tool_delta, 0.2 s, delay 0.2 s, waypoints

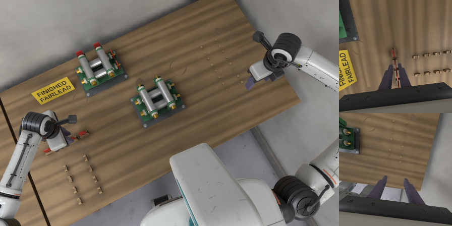R 303 949 347, 0 100 0, 89 0 46, 60. L -386 1065 168, 0 100 0, 46 0 -89, 20. Base. Camera 1128, 0 97 24, 100 1 0

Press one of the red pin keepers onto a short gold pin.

R500500500500500500500 L500500511500500499500 B500500500
